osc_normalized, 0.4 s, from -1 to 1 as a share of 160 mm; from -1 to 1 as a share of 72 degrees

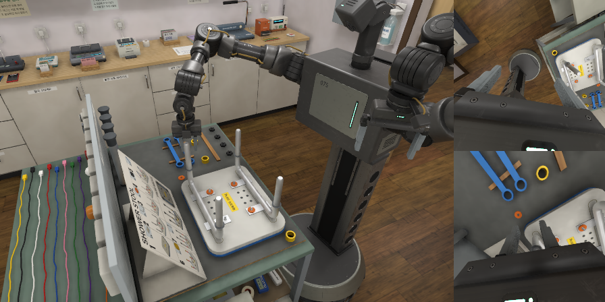R 552 -332 161, -1 0 -100, -88 48 1, 41. L 302 280 437, 0 0 -100, 64 -76 0, 110. Base. Camera 937 552 876, -43 -67 -61, -84 54 -1

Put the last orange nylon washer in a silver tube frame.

[0.221, -0.061, -0.499, 0.000, 0.000, 0.000, 0.26, 0.000, 0.000, 0.000, 0.000, 0.000, 0.000, -1.00, 0.000, 0.000, 0.000]
